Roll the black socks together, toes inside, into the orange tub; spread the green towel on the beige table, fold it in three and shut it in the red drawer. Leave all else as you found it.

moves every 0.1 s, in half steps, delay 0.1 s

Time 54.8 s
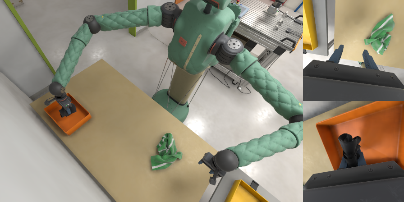C559 R374762367505596474424521561019e409673499 L591715278500600500424500565060e708659329

R501548504
R501536504
R500524503499500498507
R501512502
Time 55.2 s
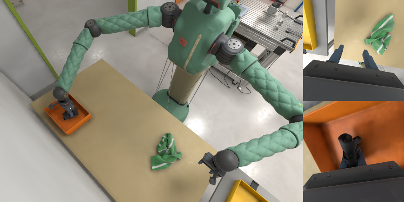C559 R374773367505596474424521561019e410678496 L591715278500600500424500565060e708659329

R501502502500500500540
R501494502500500500540
R501490502500500500531
hold
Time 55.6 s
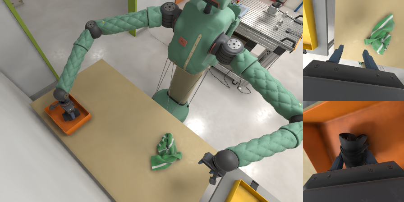C559 R374775367505596473423521561061e411679496 L591715278500600500424500565060e708659329

R500494503
hold
hold
hold
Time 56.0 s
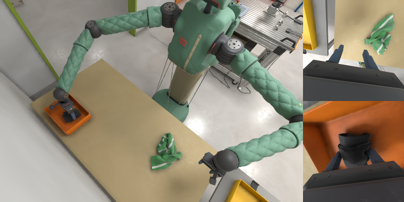C559 R374774367505596474423521561075e411679496 L591715278500600500424500565060e708659329

R501496504
hold
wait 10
R498484507
R499468511
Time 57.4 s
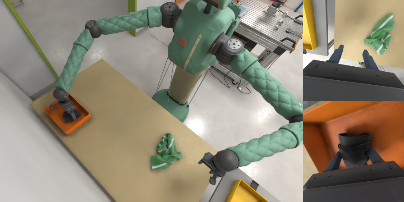C559 R374774367505596474423521561075e411679496 L591715278500600500424500565060e708659329

R497444518
R497428524e492470509 L500496503500498500500
R497418524e493464517 L500500506500490500500
R504418520500496503500e494468511 L497506508500480500500
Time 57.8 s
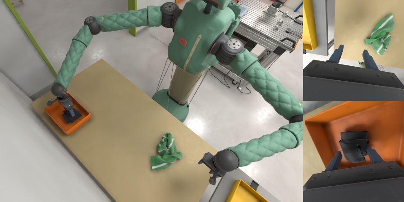C559 R373764370505596473423521561075e409674501 L591715278500600500424500565060e708659329

R524428506500484506500e497474503 L495518512500464500500
R551442488501468507495e501480486 L492526515500448500495
R580462471502454511500e504490468 L490532516501438502500
R600470456502442514500e507494449 L490532516501432502500
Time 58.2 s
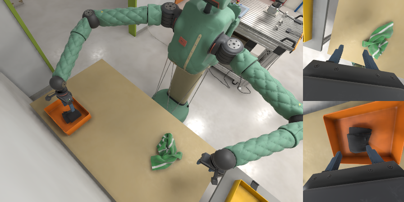C559 R379750371505596474416518552075e407666505 L590718280500600501410499544060e708660329

R609478451502436514500e509492440 L492532518502432499500
R610476450502436514493 L490532519502432499500
R610478453502438514500 L489532520501434502500
R608480454500438513500e515498429 L489528520501434502494
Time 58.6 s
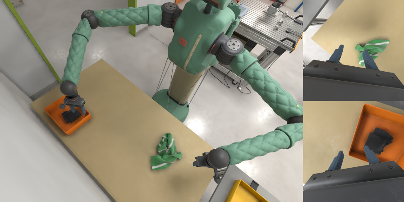C559 R401745361505597478401507510063e408663497 L588726283499600502400499495056e707662328

R607486453500436513500e518496423 L490530519503434500500
R607492453502436511493e521500421 L490532519502434499496
R610500450502436511500e526508414 L490532519502432499500e480514489
R612504449502436511500e531510410 L490532519502430499500
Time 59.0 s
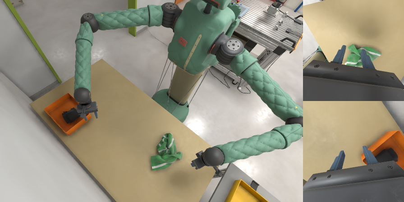C559 R424742350505598481407498464056e411661485 L586734287498600502414500449046e706664328

R610506450501436510500e533508413 L492530518503432500500
R613510450501434510494e538512409 L491534521503432500500
R609506451501436510500e542512408 L490530519502434499500
R613508450501436510500e548512403 L489532520502432499500
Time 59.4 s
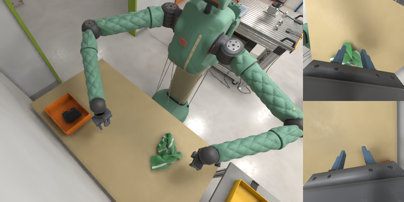C559 R447744338505599484434492425050e417661468 L584741290497600503449501414046e705666328

R610506450501436510500e552514405 L487532519502432499500
R612508449501434510500e558518402 L490532519504432499496
R612506449501434507500e562514404 L490530519504434499500
R609508451501436507496e567512406 L490530519502436499500
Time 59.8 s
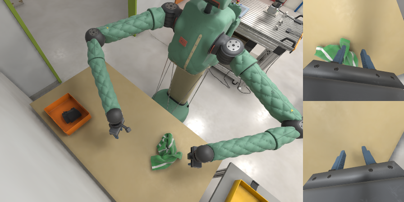C559 R468746329505599488471489405050e426662450 L582748293497600503490503401046e703668327

R612504449501434507500e574514405 L489528520502434499500
R609506451500436506500e575520412 L490528522503438497500
R613508450501434504500e585526408 L487532525503442497500
R609508451501436504500e587526414 L487534525502450499500
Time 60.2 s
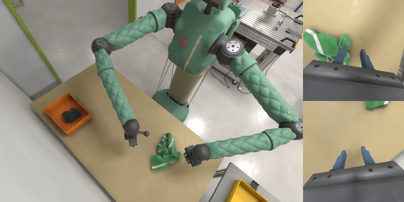C559 R494749316505600491525491404046e439663433 L579756297496600504542506410042e701671326

R609514451501438504500e593526418 L487530522502464499500
R601522455501444504500e594530425 L492524518502480499500
R592540460500458503500e595540429 L494512511500492500500
R575552467498474501500
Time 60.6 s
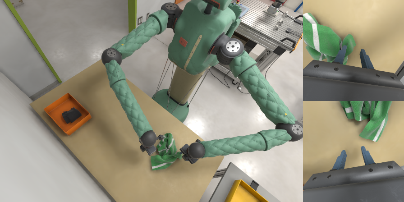C559 R517753305505600495565494424046e456667417 L577763301496600505565506424042e698674325

R553550478498488501500
R529536488
R512516495
hold
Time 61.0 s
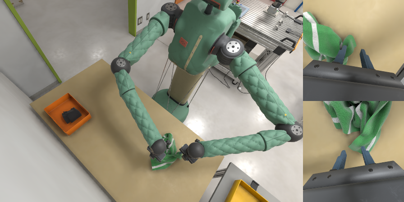C559 R529763299504600496574494433046e468673409 L577764301496600505566506425042e698674325

R500496503
hold
hold
hold
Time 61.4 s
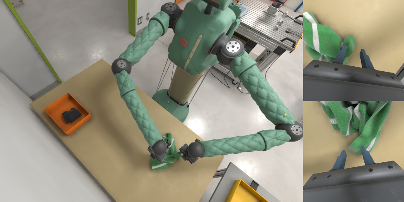C559 R530764299504600496574494433046e468674409 L577764301496600505566506425042e698674325

hold
R497496503 L498498501
hold
hold
hold
